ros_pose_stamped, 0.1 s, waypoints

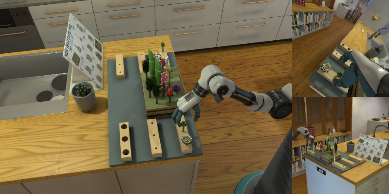R 632 -85 164, -3 13 -99, 97 23 0, 58, tips 15 10 124, 24 83 126, 6 83 125, -10 40 66, -22 39 59. Base. Camera 773 577 1054, 3 -67 -74, -100 2 -6
pose: {position: {x: 0.6315, y: -0.0849, z: 0.1640}, orientation: {x: -0.620, y: -0.782, z: -0.041, w: 0.054}}
gripper: {position: 0.0584}
thumb: {thumb_x: 0.0149, thumb_y: 0.0100, thumb_z: 0.1243}
index: {index_x: 0.0238, index_y: 0.0834, index_z: 0.1256}
middle: {middle_x: 0.0064, middle_y: 0.0835, middle_z: 0.1253}
ring: {ring_x: -0.0098, ring_y: 0.0403, ring_z: 0.0658}
little: {little_x: -0.0215, little_y: 0.0389, little_z: 0.0594}
base: {forward: 0.0000, left: 0.0000, turn_left: 0.000}

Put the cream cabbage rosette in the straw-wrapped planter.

pose: {position: {x: 0.6343, y: -0.0747, z: 0.1554}, orientation: {x: -0.580, y: -0.812, z: -0.040, w: 0.056}}
gripper: {position: 0.0587}
thumb: {thumb_x: 0.0150, thumb_y: 0.0097, thumb_z: 0.1243}
index: {index_x: 0.0238, index_y: 0.0836, index_z: 0.1257}
middle: {middle_x: 0.0063, middle_y: 0.0834, middle_z: 0.1253}
ring: {ring_x: -0.0100, ring_y: 0.0396, ring_z: 0.0661}
little: {little_x: -0.0214, little_y: 0.0393, little_z: 0.0586}
base: {forward: 0.0002, left: 0.0006, turn_left: -0.001}
